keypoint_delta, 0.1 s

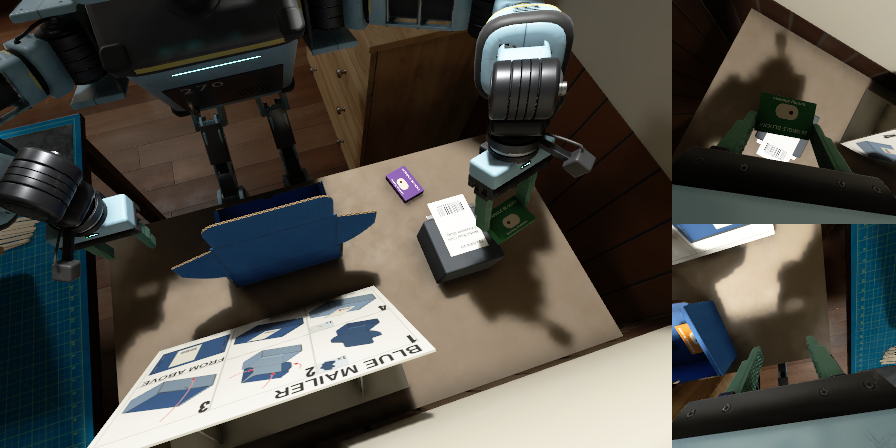R -356 603 222, 1 100 0, -96 1 -29, 61. L 266 541 261, 21 92 -32, -84 0 -53, 73. Base. Camera 735, 0 92 40, 100 0 0

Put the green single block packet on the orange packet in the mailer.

R500500500 L467462521497501505493501494
